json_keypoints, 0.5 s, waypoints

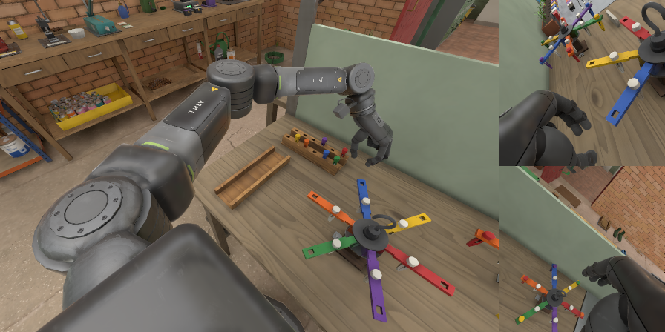R 415 -287 510, 0 0 -100, 100 0 0, 96, tips 15 -12 123, 21 106 124, 4 106 125, -13 107 122, -28 104 102. L 572 113 155, -1 -1 -100, -13 99 -1, 27, tips 15 -26 125, 24 -67 126, 7 -68 126, -10 -40 66, -21 -39 60. Base. Head 45 48. Camera 59 55 588, 45 47 -75, 71 -71 -2
{"right": {"points": [415.1, -286.9, 629.7, 357.3, -286.9, 509.6, 473.3, -287.0, 509.8], "thumb": [15.0, -12.0, 123.1], "index": [21.1, 105.6, 124.2], "middle": [4.0, 106.3, 125.3], "ring": [-12.5, 106.7, 121.6], "little": [-28.1, 104.4, 102.2]}, "left": {"points": [573.3, 114.1, 274.8, 569.3, 135.8, 154.6, 575.3, 89.4, 155.1], "thumb": [14.7, -25.8, 124.7], "index": [24.0, -67.5, 125.8], "middle": [6.6, -67.7, 125.7], "ring": [-9.8, -40.3, 65.7], "little": [-21.1, -38.7, 59.6]}, "base": [0.0, 0.0, 0.000], "head": [0.786, 0.839]}

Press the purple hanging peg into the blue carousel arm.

{"right": {"points": [416.0, -287.0, 629.3, 358.3, -287.0, 509.1, 474.3, -287.0, 509.4]}, "left": {"points": [639.1, 224.6, 259.7, 622.3, 240.9, 139.6, 655.8, 207.0, 139.8], "thumb": [14.6, -25.9, 124.7], "index": [24.0, -67.4, 125.8], "middle": [6.6, -67.6, 125.7], "ring": [-9.8, -40.3, 66.0], "little": [-20.7, -38.8, 59.7]}, "head": [0.784, 0.838]}
